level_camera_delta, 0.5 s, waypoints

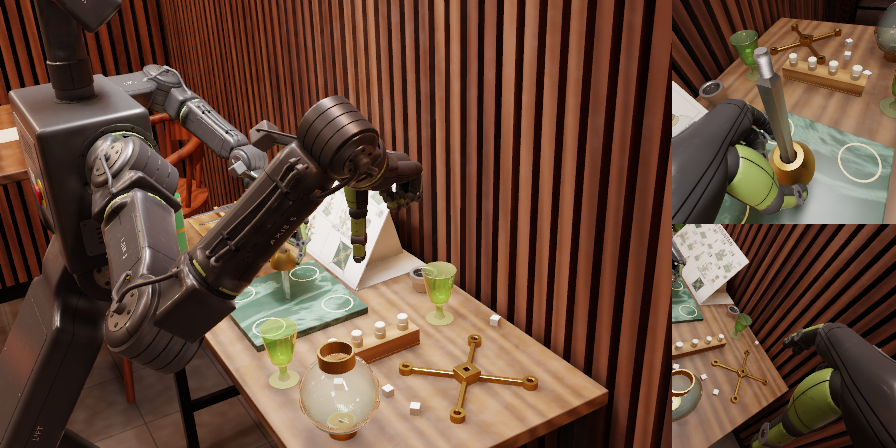R 24 422 880, 4 97 22, 43 -22 88, 96, tips 15 -12 123, 24 105 124, 6 106 125, -10 40 66, -21 39 60. L -157 742 1415, -15 89 -44, -96 -2 28, 32, tips 15 -14 125, 15 -76 125, 7 -45 63, -10 -43 56, -22 -42 50. Base. Camera 858, -3 43 90, 100 7 0

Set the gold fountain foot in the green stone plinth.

R500500500t500500500i499500500m500500500r500500500l500500500 L500580501500500500485t502481497i502518497m500500500r499500501l501501501 B500500500
